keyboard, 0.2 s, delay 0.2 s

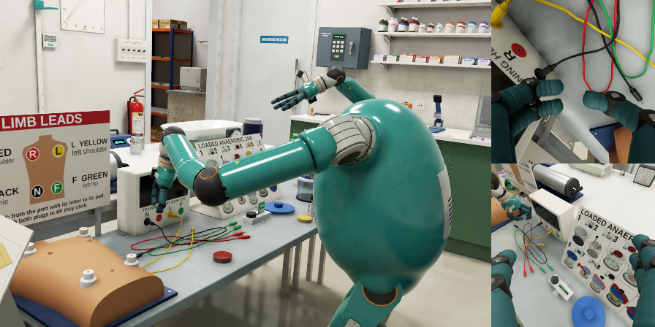R 137 140 1671, -85 50 -14, -16 0 99, 126, tips 0 -75 146, 12 74 147, -12 74 147. L -245 448 1330, -21 97 14, 26 19 -95, 19, tips 0 18 129, 12 -18 130, -12 -17 130. Base. Camera 558, 1 21 98, 100 -6 0

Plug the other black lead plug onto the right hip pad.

L> a6 f5 s22 k1 q8 l1
